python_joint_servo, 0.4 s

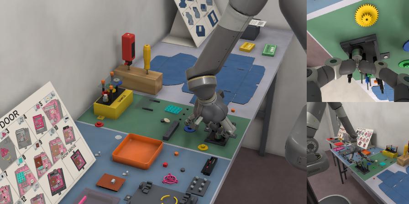R joints -22 28 -11 129 -41 45 43, 425 -31 46, -11 -42 -90, 96 -29 2, 3, tips 0 -15 158, 30 114 166, 0 11 160, -30 113 166. Torso joints 733. Base. Camera -36 1360 1002, 39 -77 -50, -89 -46 1
arm.servo_j([-0.386, 0.493, -0.189, 2.260, -0.720, 0.781, 0.755])
arm.gripper.move(0.003)
arm.move_thumb(0.000, -0.015, 0.158)
arm.move_index(0.030, 0.114, 0.166)
arm.move_middle(0.000, 0.011, 0.160)
arm.move_ring(-0.030, 0.113, 0.166)
torso.move(0.733)
base.move(0.000, 0.000, 0.000)

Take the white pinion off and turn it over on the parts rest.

arm.servo_j([-0.386, 0.447, -0.187, 2.258, -0.721, 0.838, 0.711])
arm.gripper.move(0.000)
arm.move_thumb(0.000, -0.012, 0.156)
arm.move_index(0.030, 0.101, 0.174)
arm.move_middle(0.000, 0.006, 0.157)
arm.move_ring(-0.030, 0.100, 0.173)
